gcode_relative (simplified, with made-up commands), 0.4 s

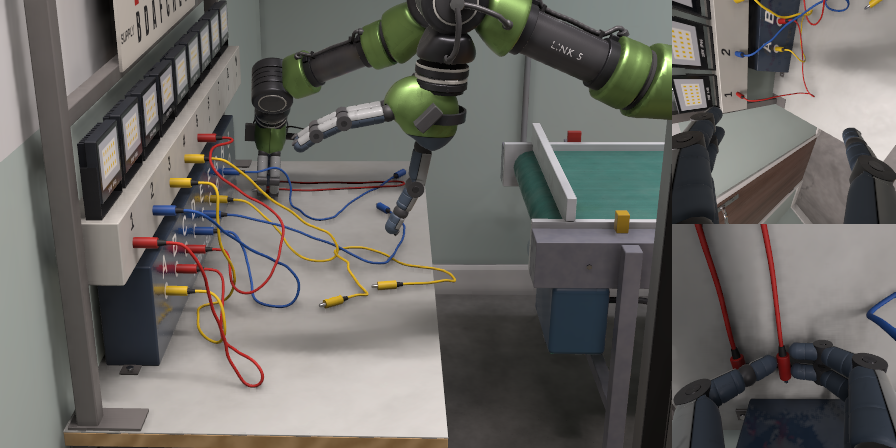R 577 -428 1, 8 0 -100, -11 99 -1, 12, tips 0 -16 129, 12 14 131, -12 13 131. L 388 251 261, 71 7 -70, -70 -7 -71, 126, tips 0 75 145, 12 -74 147, -12 -74 147. Base. Camera 335 1356 645, 6 -93 -37, -100 -6 -2

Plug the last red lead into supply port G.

T1 G91 G1 X0.0 Y0.0 Z0.0 A0.0 B0.0 C0.0 S6.7
T1 M100 (thumb) 0.0 -1.4 -0.6
T1 M100 (index) 0.0 -4.2 0.0
T1 M100 (middle) 0.0 -0.6 -0.2
